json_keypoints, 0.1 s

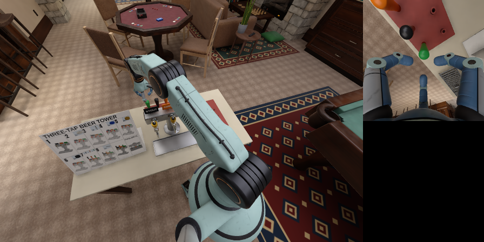R 668 109 154, 0 0 -100, -22 98 0, 46, tips 0 -31 133, 27 16 132, -27 15 133. Base. Camera 29 176 788, 46 -26 -85, -49 -87 0
{"arm": {"points": [667.2, 109.0, 274.5, 674.7, 77.2, 154.4, 660.4, 141.5, 154.5], "thumb": [0.0, -30.9, 132.7], "index": [26.8, 15.6, 132.2], "middle": [-26.7, 15.3, 132.7]}, "base": [0.0, 0.0, 0.000]}

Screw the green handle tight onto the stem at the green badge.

{"arm": {"points": [667.2, 110.2, 250.3, 674.9, 78.5, 130.3, 660.0, 142.6, 130.4], "thumb": [0.0, -30.8, 132.8], "index": [26.9, 15.8, 132.2], "middle": [-26.9, 15.2, 132.6]}, "base": [-0.2, 0.0, 0.000]}
